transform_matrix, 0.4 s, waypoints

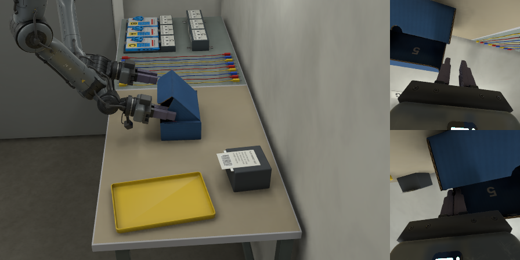R 326 -123 97, 97 -7 -25, 8 100 4, 6. L 276 106 116, 97 -1 -26, 0 100 -3, 24. Base. Camera 254 -1438 913, 9 83 -56, 99 -11 0
right matrix: -0.246 0.081 0.966 0.326 0.059 0.996 -0.068 -0.123 -0.967 0.041 -0.250 0.097; gripper: 0.006
left matrix: -0.259 0.003 0.966 0.276 -0.033 0.999 -0.011 0.106 -0.965 -0.035 -0.258 0.116; gripper: 0.024
base: 0.000 0.000 0.000

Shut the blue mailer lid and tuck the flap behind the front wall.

right matrix: -0.248 0.082 0.965 0.327 0.060 0.996 -0.069 -0.122 -0.967 0.041 -0.252 0.097; gripper: 0.000
left matrix: -0.379 0.093 0.921 0.309 0.028 0.996 -0.088 0.104 -0.925 -0.008 -0.380 0.186; gripper: 0.009
base: 0.001 0.000 0.000
